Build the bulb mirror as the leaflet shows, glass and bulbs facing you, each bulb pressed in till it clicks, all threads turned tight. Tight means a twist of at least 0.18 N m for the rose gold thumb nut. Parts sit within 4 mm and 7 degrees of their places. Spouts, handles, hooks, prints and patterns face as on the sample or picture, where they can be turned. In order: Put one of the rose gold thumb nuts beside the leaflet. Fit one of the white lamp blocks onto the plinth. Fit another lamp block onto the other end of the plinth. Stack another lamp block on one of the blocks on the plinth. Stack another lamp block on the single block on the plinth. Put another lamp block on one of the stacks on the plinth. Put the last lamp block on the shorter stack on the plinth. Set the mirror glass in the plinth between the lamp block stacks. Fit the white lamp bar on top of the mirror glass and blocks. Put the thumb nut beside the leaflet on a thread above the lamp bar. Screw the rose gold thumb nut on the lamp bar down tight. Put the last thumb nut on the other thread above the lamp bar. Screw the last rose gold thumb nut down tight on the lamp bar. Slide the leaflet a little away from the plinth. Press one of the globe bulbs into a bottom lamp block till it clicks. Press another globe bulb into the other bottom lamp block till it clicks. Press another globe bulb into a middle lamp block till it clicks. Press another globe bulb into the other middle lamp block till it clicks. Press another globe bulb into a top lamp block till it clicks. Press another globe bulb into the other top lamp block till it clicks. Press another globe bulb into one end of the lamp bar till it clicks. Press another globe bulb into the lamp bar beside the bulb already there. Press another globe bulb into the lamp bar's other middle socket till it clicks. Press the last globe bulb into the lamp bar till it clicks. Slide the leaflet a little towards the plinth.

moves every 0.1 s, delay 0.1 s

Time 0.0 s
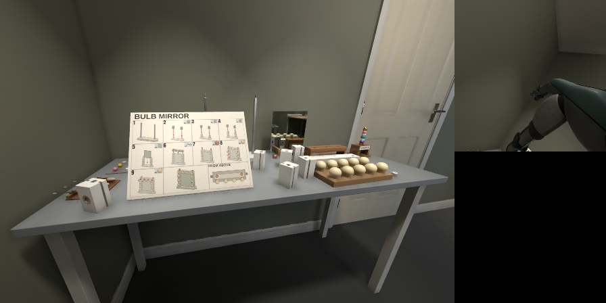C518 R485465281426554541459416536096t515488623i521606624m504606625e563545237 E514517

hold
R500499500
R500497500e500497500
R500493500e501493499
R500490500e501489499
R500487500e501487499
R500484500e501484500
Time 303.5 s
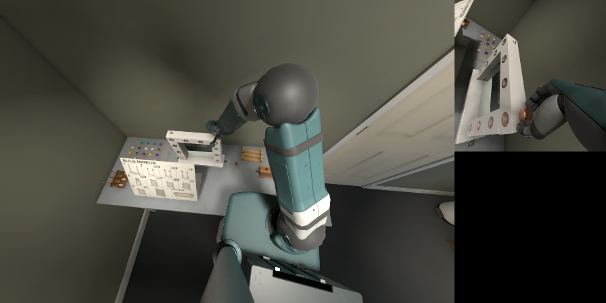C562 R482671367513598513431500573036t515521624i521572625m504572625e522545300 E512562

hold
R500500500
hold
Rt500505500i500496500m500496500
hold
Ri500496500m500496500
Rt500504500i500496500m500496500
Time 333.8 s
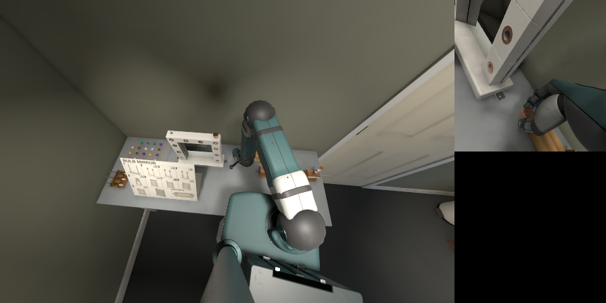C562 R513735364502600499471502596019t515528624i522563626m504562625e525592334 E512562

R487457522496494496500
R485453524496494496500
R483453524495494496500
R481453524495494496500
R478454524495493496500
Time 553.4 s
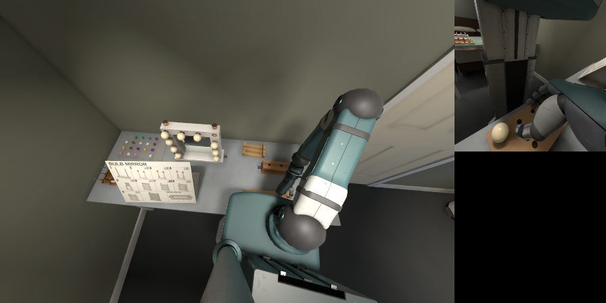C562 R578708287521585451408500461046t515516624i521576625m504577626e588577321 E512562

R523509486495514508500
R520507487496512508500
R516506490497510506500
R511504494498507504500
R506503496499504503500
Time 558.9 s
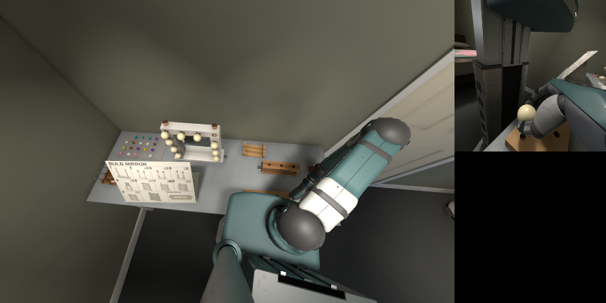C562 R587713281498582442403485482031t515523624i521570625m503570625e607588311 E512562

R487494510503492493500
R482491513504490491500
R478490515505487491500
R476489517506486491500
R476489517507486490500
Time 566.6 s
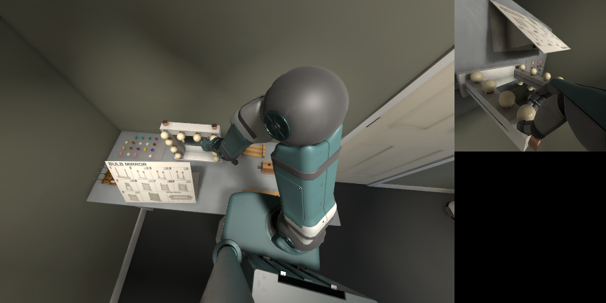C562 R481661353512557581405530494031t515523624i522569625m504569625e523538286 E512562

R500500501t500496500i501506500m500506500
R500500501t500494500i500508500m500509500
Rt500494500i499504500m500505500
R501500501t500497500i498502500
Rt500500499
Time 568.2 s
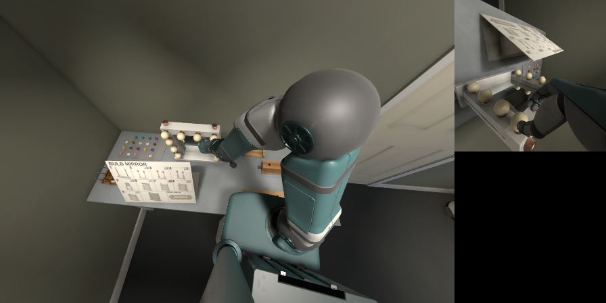C562 R479657346513566574403525495031t515524624i521570625m504571625e526535280 E512562

R484494493486510506500t500497501i500502501m500501501
R482495493486511506500
R480496494486512506500
R479497495486512506500
R478498496487512506500
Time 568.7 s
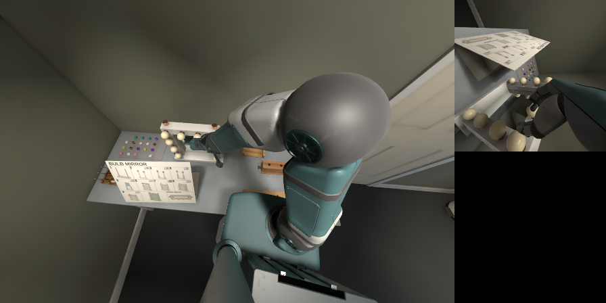C562 R470655342517584552402514510035t515522625i521572626m504572626e526534278 E512562

R477498496487513506500
R476498496487513505500
R476499496487513504500
R476500497488513504500
R476500497489514505500
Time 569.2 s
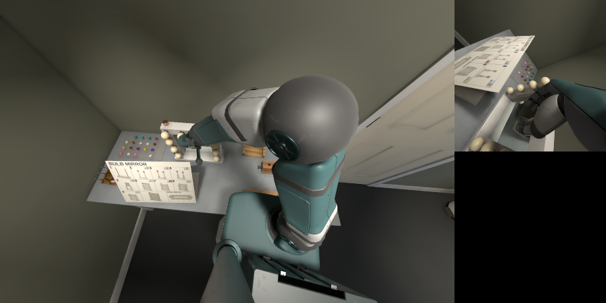C562 R457655339519596523406511533035t515522625i521572626m504572626e520537280 E512562

R476500497489514505500
R476501497489515504500
R475501497489515504500
R476502497489515503500
R476502497490515503500
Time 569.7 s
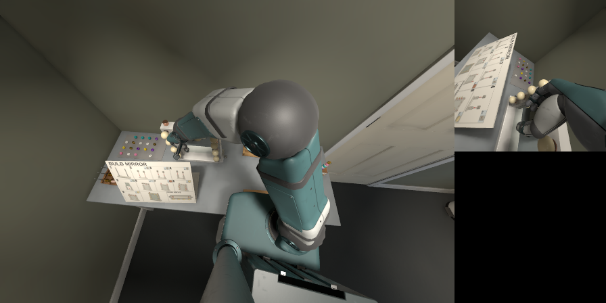C562 R445656337515599500416513553035t515522625i521572626m504572626e515540283 E512562

R476502497490516503500
R477502498490516503500
R477503498491516503500
R477503497491516503500
R477503497491516503500
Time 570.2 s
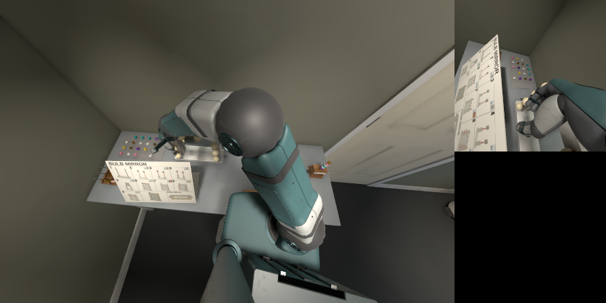C562 R431657335506597476436522574035t515522625i521572626m504572626e505546286 E512562

R478503498492517503500
R478504498492517503500
R478504498492517502500
R478504499492517502500
R479504500492517502500
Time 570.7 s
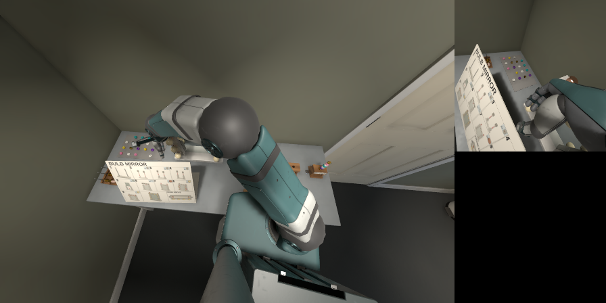C562 R419659333492592461461533586035t515522625i521572626m504572626e498553289 E512562

R479505499493517502500
R480505499493517502500
R480505499493517502500
R480505500493517502500
R481505499494516502500
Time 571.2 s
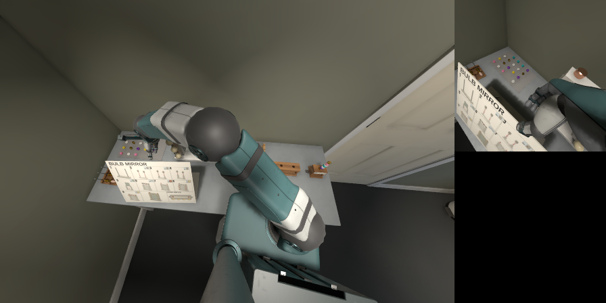C562 R408661333477586455485543589035t515522625i521572626m504572626e493558290 E512562

R484504499495514502500
R487503499496512501500
R492502500497508501500
R495501500498505501500
hold
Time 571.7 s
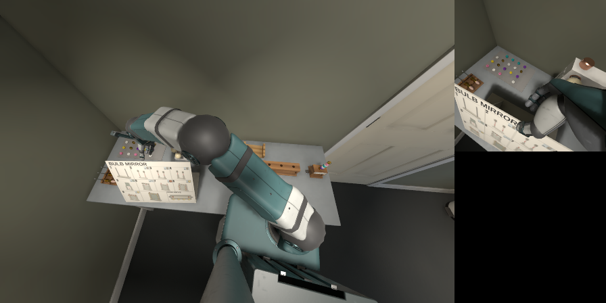C562 R400663332465582454503550587035t515522625i521572626m504572626e488564291 E512562

hold
hold
R500500500
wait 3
R501503498
R501507496500499500500
R500512493
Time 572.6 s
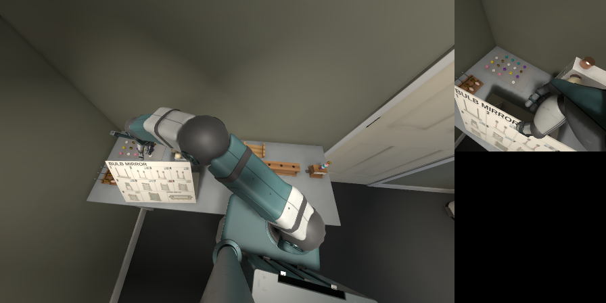C562 R400663332464581454504550586035t515522625i521572626m504572626e488564291 E512562

R500515491500499500500
R501517490500498500500
R501517491
R501513493
R501509495
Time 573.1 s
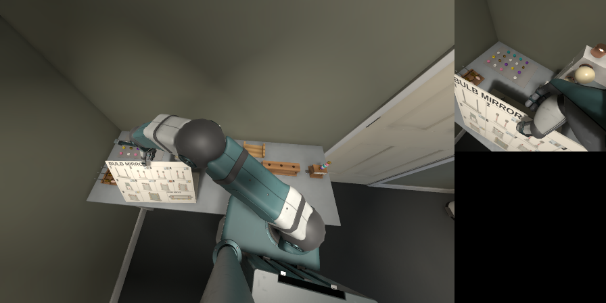C562 R400671328466582454502550587035t515522625i521572626m504572626e486567290 E512562

R501504497500499500500
hold
hold
R500500500
Rt500506500i500494500m500494500
hold
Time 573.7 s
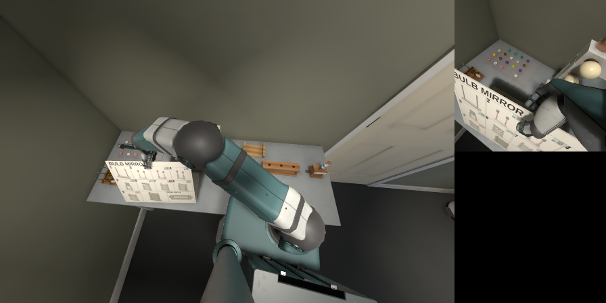C562 R400674326466582453501550587033t515523625i521571626m504571626e485567290 E512562

Rt500506500i500494500m500494500
Rt500505500i500494500m500494500
Rt500505500i500494500m500494500
Rt500504500i500494500m500494500
Rt500505500i500494500m500494500
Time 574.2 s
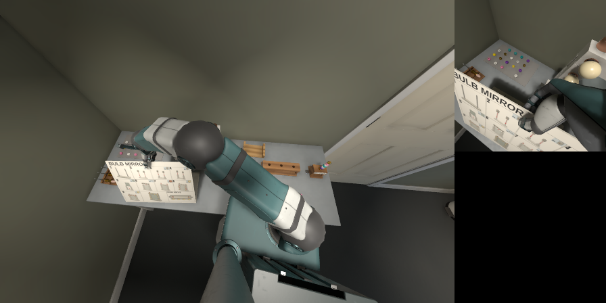C562 R400674326466582453501550587015t516531625i521561626m504561626e485567290 E512562

Rt500505500i500494500m500494500
Rt500505500i500493500m500494500
Rt500505500i500493500m500494500
Rt499505499m500495499
Rt499505500
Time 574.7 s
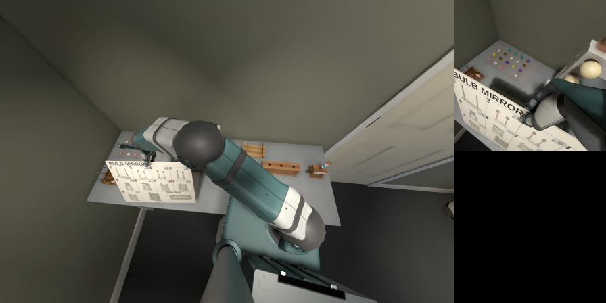C562 R400674326466582453501550587001t516537625i521553626m504553626e485567290 E512562

Rt500506498i500494498
Rt501511496i499491497m501496498
Rt502516493i499488495m501494497
hold
Rt502517494i498487495m500493497
Ri498488495
hold
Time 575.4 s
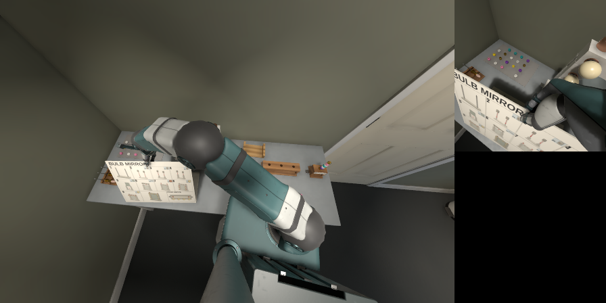C562 R400674326466582453501550587000t516539624i521551626m504552626e485567290 E512562

hold
hold
hold
R500500503
R500500506500500499500
R500499509500499499500i498491496
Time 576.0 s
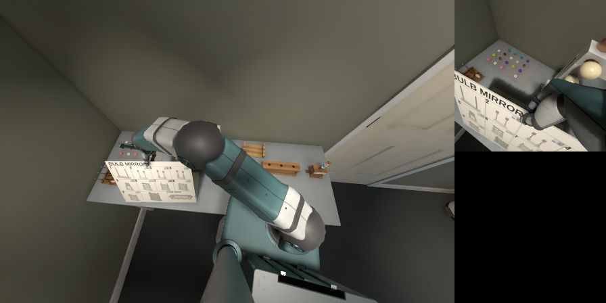C562 R400674327466582453501550587000t515537625i522549625m504550625e485568290 E512562

R500499511500499499500
R500499512500499499500
R500499511500499498500
R500499510
R500499508500499499500
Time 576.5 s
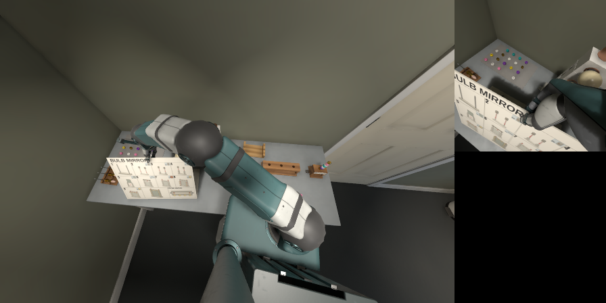C562 R400674333470583453501550587000t515537625i520549625m504550625e484571293 E512562

hold
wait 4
Rt501510497i500496499m500498499
Rt500499500i500501500m500499500
R500500500t500498500i500502501m500502500
Rt500496500i500504501m500504500
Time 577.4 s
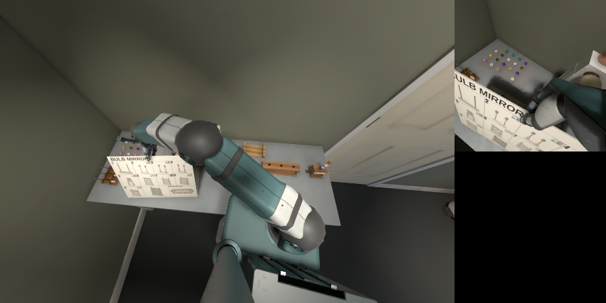C562 R400674334470583453501550587000t515536625i520550625m504551626e484572294 E512562

Rt500491499i500513501m500510500
Rt501485499i500522500m500519500
Rt500491499i500521498m500513499
Rt500496500i501511499m500509500
Rt500501500i501502500
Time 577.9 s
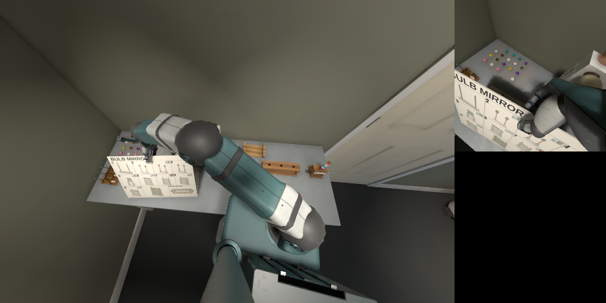C562 R400674334470583453501550587029t515523624i520568626m504567625e484572294 E512562

hold
Ri500498500
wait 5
R501496502
R501491505500501500500
R500485509
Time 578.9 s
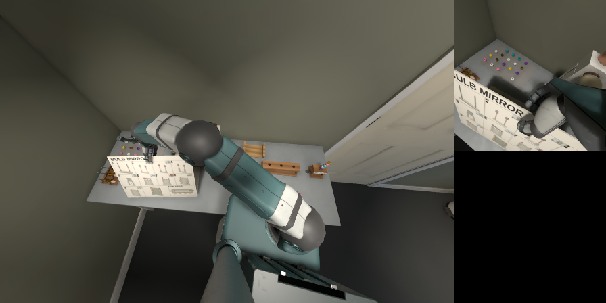C562 R400673335470583453501550587030t515524624i521569625m504569626e484572294 E512562

R500481511500502500500
R500483509
R500488506
R500494503
hold
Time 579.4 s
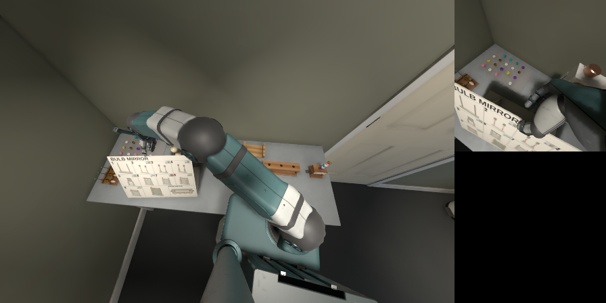C562 R400665339469583453503550587030t515524624i521569625m504569626e486570295 E512562

hold
R502496498500499499500
R505492496500498498500
R508484493499496497500
R512477491499493495500
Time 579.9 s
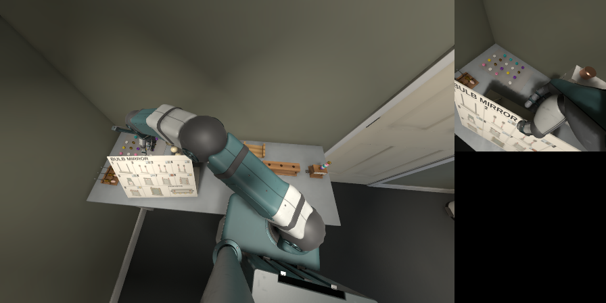C562 R402662338473583452502550586030t515524624i521569625m504569626e487567294 E512562

R519470490498491493500
R525465491497490492500
R531463493497490492500
R535463496497491492500
R537465498496491492500
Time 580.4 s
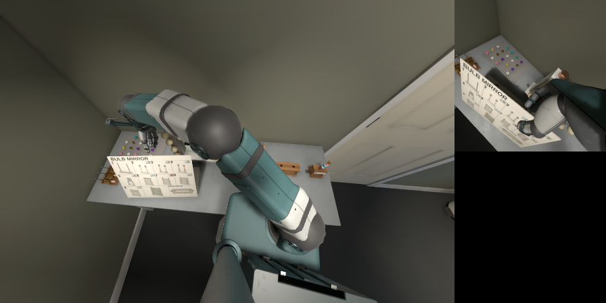C562 R415646334491584446494554584030t515524624i521569625m504569626e493559291 E512562

R535468498496492493500
R530473499497494494500
R525479499497495496500
R517486500498496497500
R510491500498498498500
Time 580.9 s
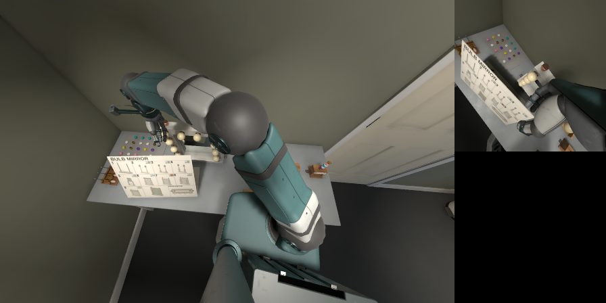C562 R432631333506581441490559580030t515524624i521569625m504569626e503549289 E512562

R504496500
hold
hold
Rt500488500i500512500m501512500
Rt500476500i500524500m501524500
Rt500467499i500533499m500534499
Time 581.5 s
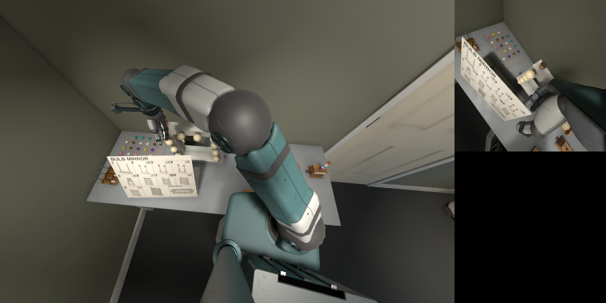C562 R433630333507580440490560579041t515519624i521575626m504575626e504548289 E512562

Rt500473498i500526498m500527499
R501499500t500484498
hold
Rm500501500
R500500500
hold
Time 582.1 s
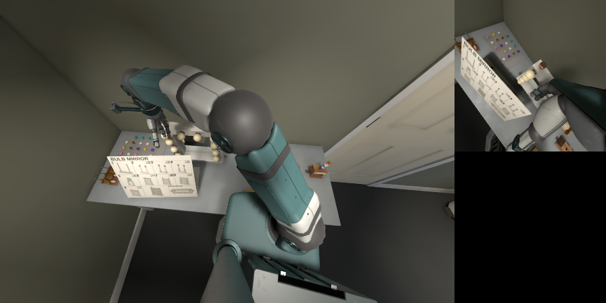C562 R433630333507580440490560579096t515488623i521606624m504606625e504548289 E512562

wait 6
E507499
E529498
E559496
E583494
E588494
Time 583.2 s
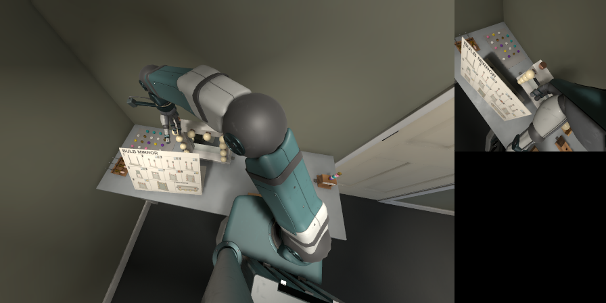C562 R448630341498580440502560580096t515488623i521606624m504606625e512548287 E521561

E570495
hold
hold
hold
hold
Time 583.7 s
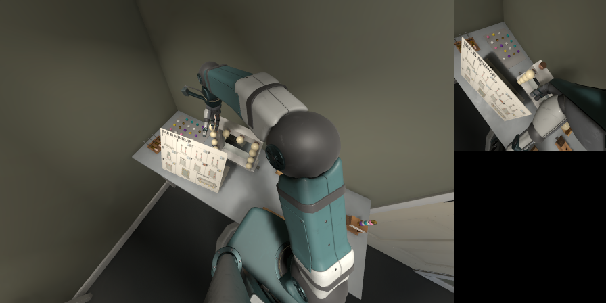C561 R480630351481580443525560576096t515488623i521606624m504606625e526549281 E537560

hold
hold
hold
hold
hold
